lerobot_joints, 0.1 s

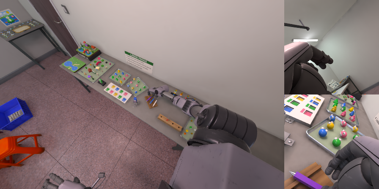R joints -2 34 63 57 -30 -16, 402 -539 62, 3 15 -99, 98 -20 0, 19, tips 15 30 125, 22 64 126, 5 64 126, -11 40 66, -27 38 59. L joints -26 8 136 136 32 -134, 443 257 384, 75 26 -61, -59 -17 -79, 96, tips 15 12 123, 26 -105 124, 5 -106 125, -16 -106 122, -40 -102 103. Torso joints 666. Base. Camera 197 -56 983, 28 -42 -87, -83 -55 0
{"right_j1.pos": -2.0, "right_j2.pos": 33.6, "right_j3.pos": 62.6, "right_j4.pos": 57.2, "right_j5.pos": -30.3, "right_j6.pos": -15.5, "right_grip.pos": 20, "right_thumb_x.pos": 15.0, "right_thumb_y.pos": 29.6, "right_thumb_z.pos": 124.6, "right_index_x.pos": 22.0, "right_index_y.pos": 64.1, "right_index_z.pos": 125.6, "right_middle_x.pos": 5.0, "right_middle_y.pos": 63.9, "right_middle_z.pos": 125.5, "right_ring_x.pos": -11.3, "right_ring_y.pos": 39.9, "right_ring_z.pos": 65.9, "right_little_x.pos": -27.0, "right_little_y.pos": 37.6, "right_little_z.pos": 59.4, "left_j1.pos": -25.7, "left_j2.pos": 8.3, "left_j3.pos": 136.1, "left_j4.pos": 135.9, "left_j5.pos": 31.5, "left_j6.pos": -134.0, "left_grip.pos": 100, "left_thumb_x.pos": 15.0, "left_thumb_y.pos": 12.0, "left_thumb_z.pos": 123.1, "left_index_x.pos": 25.9, "left_index_y.pos": -105.4, "left_index_z.pos": 124.4, "left_middle_x.pos": 5.0, "left_middle_y.pos": -106.2, "left_middle_z.pos": 125.3, "left_ring_x.pos": -16.1, "left_ring_y.pos": -106.3, "left_ring_z.pos": 121.7, "left_little_x.pos": -39.7, "left_little_y.pos": -102.0, "left_little_z.pos": 103.2, "t1.pos": 666.4, "forward.pos": 0.0, "left.pos": 0.0, "turn_left.pos": 0.0}

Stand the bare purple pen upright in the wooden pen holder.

{"right_j1.pos": -1.5, "right_j2.pos": 33.2, "right_j3.pos": 61.9, "right_j4.pos": 57.2, "right_j5.pos": -30.1, "right_j6.pos": -16.1, "right_grip.pos": 21, "right_thumb_x.pos": 14.9, "right_thumb_y.pos": 30.2, "right_thumb_z.pos": 124.8, "right_index_x.pos": 22.2, "right_index_y.pos": 64.6, "right_index_z.pos": 124.9, "right_middle_x.pos": 5.0, "right_middle_y.pos": 64.1, "right_middle_z.pos": 125.8, "right_ring_x.pos": -11.5, "right_ring_y.pos": 40.1, "right_ring_z.pos": 65.1, "right_little_x.pos": -27.3, "right_little_y.pos": 37.5, "right_little_z.pos": 59.4, "left_j1.pos": -25.6, "left_j2.pos": 8.4, "left_j3.pos": 136.2, "left_j4.pos": 136.0, "left_j5.pos": 31.6, "left_j6.pos": -133.9, "left_grip.pos": 100, "left_thumb_x.pos": 15.0, "left_thumb_y.pos": 11.9, "left_thumb_z.pos": 123.1, "left_index_x.pos": 25.9, "left_index_y.pos": -105.4, "left_index_z.pos": 124.4, "left_middle_x.pos": 5.0, "left_middle_y.pos": -106.2, "left_middle_z.pos": 125.3, "left_ring_x.pos": -16.1, "left_ring_y.pos": -106.3, "left_ring_z.pos": 121.7, "left_little_x.pos": -39.7, "left_little_y.pos": -102.0, "left_little_z.pos": 103.2, "t1.pos": 666.4, "forward.pos": 0.0, "left.pos": -0.1, "turn_left.pos": 0.0}
